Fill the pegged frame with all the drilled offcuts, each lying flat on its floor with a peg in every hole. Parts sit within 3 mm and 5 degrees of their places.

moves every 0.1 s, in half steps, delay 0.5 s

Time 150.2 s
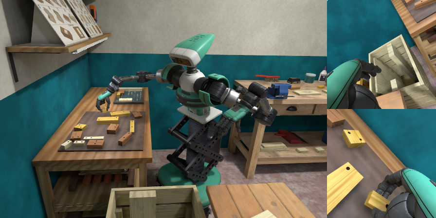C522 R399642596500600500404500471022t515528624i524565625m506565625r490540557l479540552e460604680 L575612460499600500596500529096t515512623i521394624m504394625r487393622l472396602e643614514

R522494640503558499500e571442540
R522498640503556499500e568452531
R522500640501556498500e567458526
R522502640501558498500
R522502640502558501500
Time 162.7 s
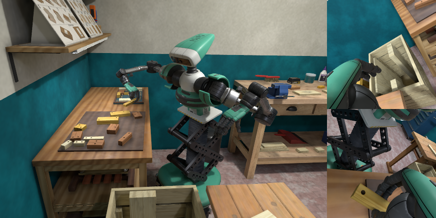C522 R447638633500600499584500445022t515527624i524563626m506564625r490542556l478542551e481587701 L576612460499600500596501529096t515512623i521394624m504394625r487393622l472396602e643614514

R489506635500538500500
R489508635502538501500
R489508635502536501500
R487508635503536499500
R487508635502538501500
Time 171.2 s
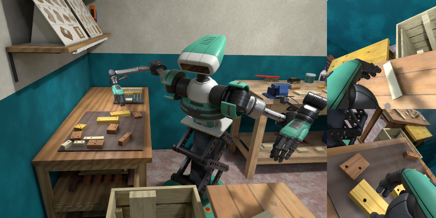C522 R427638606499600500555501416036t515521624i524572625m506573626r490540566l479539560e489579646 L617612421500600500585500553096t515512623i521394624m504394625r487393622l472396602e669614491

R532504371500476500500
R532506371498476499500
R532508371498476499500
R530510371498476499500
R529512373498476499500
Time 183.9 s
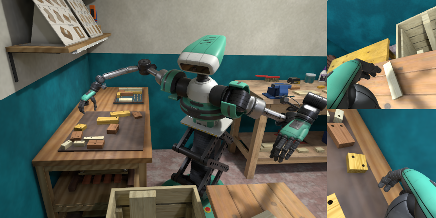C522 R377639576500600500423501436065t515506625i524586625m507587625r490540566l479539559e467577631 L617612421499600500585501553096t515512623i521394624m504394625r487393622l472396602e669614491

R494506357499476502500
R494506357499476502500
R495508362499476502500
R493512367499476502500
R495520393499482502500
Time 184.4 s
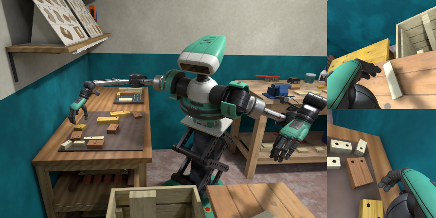C522 R374641541500600500440500420065t515506625i524586625m507587625r490540566l479539559e452599613 L617612421499600500585501553096t515512623i521394624m504394625r487393622l472396602e669614491

R497526432499488502500
R499524470
R499514491
hold
hold
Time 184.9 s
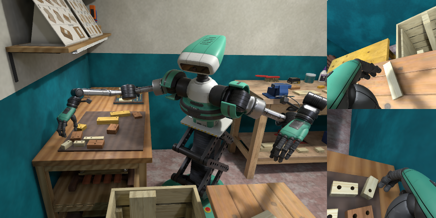C522 R372643506501600500458500409065t515506625i524586625m507587625r490540566l479539559e445608579 L617612421500600500585500553096t515512623i521394624m504394625r487393622l472396602e669614491

hold
R499512502
R499524502t500502500i500497500m500497500
R499534502t500504500i500495500m500495500
R500530500t500504500i500495500m500495500
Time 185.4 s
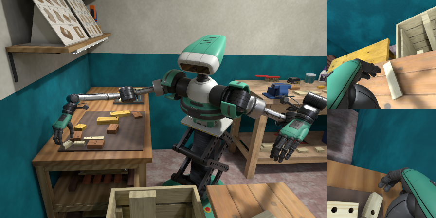C522 R372647497500600500463500407065t515506625i524586625m507587625r490540566l479539559e446608568 L617612421499600500585501553096t515512623i521394624m504394625r487393622l472396602e669614491

R502520501t500504500i500495500m500495500
Rt500504500i500495500m500495500
R500500500t500504500i500495500m500495500
Rt500499500i500499500m500495500
Rt501505499i499498499m500498499r500500499
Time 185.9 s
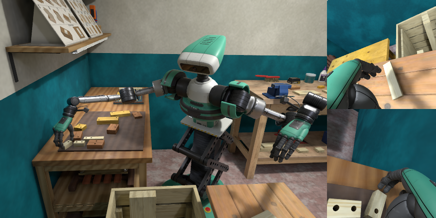C522 R372652497500600500463500407059t515509625i524583625m507583625r490540566l479539559e446609569 L617612421499600500585501553096t515512623i521394624m504394625r487393622l472396602e669614491

Rt501513499i499495500m500496499r500500497l500501498
Rt501519498i499493499m499494498l501500497
Ri500492499r500500497l501501497
Rt501518498i500490499m500491498r500500497l501501498
R500490500r500500497l500500498
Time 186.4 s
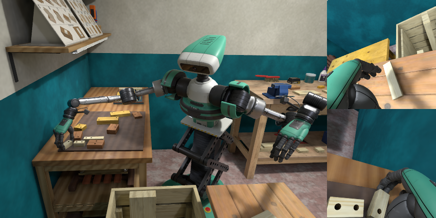C522 R372654497500600500463500407053t515510625i524578625m507577626r490540566l479539559e446610568 L617612421499600500585501553096t515512623i521394624m504394625r487393622l472396602e669614491

R500476500i499490499r500500497l500500498
R501450509500504500500
R503424522500510500500r500500497l500501498
R507424555500522500500e491486579
R514454593500538500500e499494626
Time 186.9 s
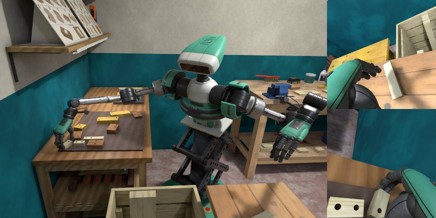C522 R372654497500600500463500407050t515513624i524577625m507578625r490541562l479540556e446610568 L617612421499600500585501553096t515512623i521394624m504394625r487393622l472396602e669614491

R521484623501552498500r499501498l500501498
R526494633501558498500
R527494635501558498500
R527494635501558498500r500502499
R525492635501558498500
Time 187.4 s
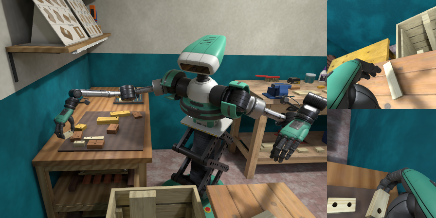C522 R373640504499600500453500412050t515512625i524577626m507577625r491540558l479541553e445608576 L617612421499600500585500553096t515512623i521394624m504394625r487393622l472396602e669614491

R525492635501558498500
R525494635501558498500e563398577
R523496634501560498500e564410561
R523496634501560498500e566424549
R523496636503558499500e565432540
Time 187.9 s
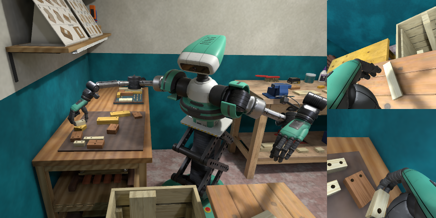C522 R379638533500600500420500440050t515512625i524577626m507577625r490542556l478542551e452600613 L617612421499600500585500553096t515512623i521394624m504394625r487393622l472396602e669614491

R525498636503558499500
R523496634502558501500
R523500634502558501500
R523502634503558499500
R522502633501558498500
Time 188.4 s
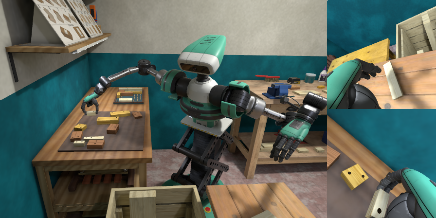C522 R386637570500600499400500491050t515512625i524577626m507577625r490543556l478542551e467576631 L617612421499600500585500553096t515512623i521394624m504394625r487393622l472396602e669614491

R523504634501558498500
R523504634502558501500
R524506632502558501500
R524506632503558499500
R523506634501558498500
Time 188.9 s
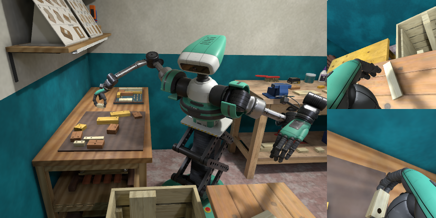C522 R392637603500600500408500540050t515512625i524577626m507577625r490543556l478542551e482563638 L617612421499600500585501553096t515512623i521394624m504394625r487393622l472396602e669614491

R523508634503558499500
R523508634502558501500e499510504
R523510630503558499500e492516504
R521514621500554500500
R519520597502542501500
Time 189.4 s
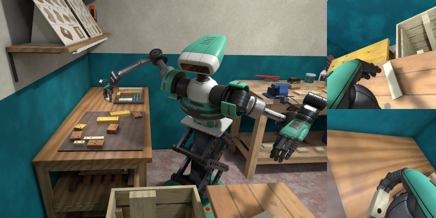C522 R399639636500600500439500579050t515512625i524577626m507577625r490543556l478542551e490559639 L617612421499600500585501553096t515512623i521394624m504394625r487393622l472396602e669614491

R513526563502526501500
R505524529503514499500
hold
R500504500
hold
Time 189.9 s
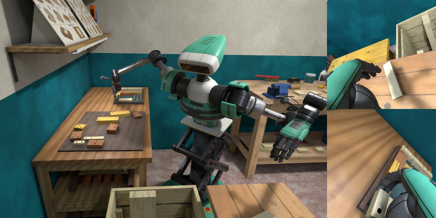C522 R405642668500600499484501599050t515512625i524577626m507577625r490543556l478542551e489561640 L617612421499600500585501553096t515512623i521394624m504394625r487393622l472396602e669614491

hold
R501506503499498508500
R503514505497498516500t500518497
R503518505498498514500
R501518503
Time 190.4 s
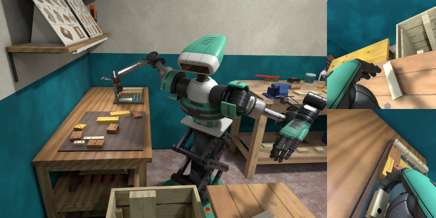C522 R406645674500600500493500600050t515512625i524577626m507577625r490543556l478542551e486564640 L617612421499600500585501553096t515512623i521394624m504394625r487393622l472396602e669614491

R500518500
R501518498500502500500
R500516500
R502512501t500514499i499493499m499494499
R502506501t500505500i500498500m500498500
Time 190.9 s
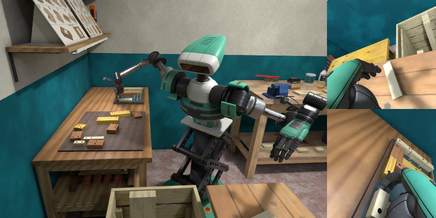C522 R406648675493600499492500600050t514512624i524577626m507577625r490543556l478542551e488564641 L617612421499600500585501553096t515512623i521394624m504394625r487393622l472396602e669614491

R502504501t500499500i500501500m500501500
Ri500502500m500501500
Rt500499500i500502500m500502500
Rt500499500i500503500m500503500
Rt500496500i500507500m500506500r500499501l500499501
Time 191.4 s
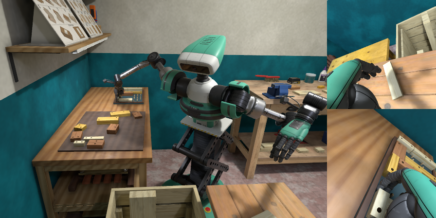C522 R406651675492600499492500600050t515512624i524577626m506577625r490543556l478542551e487565641 L617612421499600500585500553096t515512623i521394624m504394625r487393622l472396602e669614491

Rr500499502
Rt500498500i500503500r500498506l501498505
Rt500501500r500499504l501499504
hold
Rr500500502l500500502
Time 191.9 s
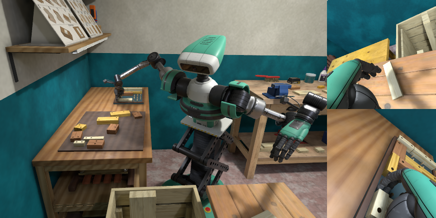C522 R406652675492600499492500600056t515509624i524581626m507581626r490543556l478542551e487565641 L617612421499600500585501553096t515512623i521394624m504394625r487393622l472396602e669614491

R500490500
R502474501r500500502l500500502
R501456484500496500500r500500502l500500502
R500444456501488498500r500500502
R495448418501480498500m500501500r500500502l501500502
R491468387503472499500r500500502
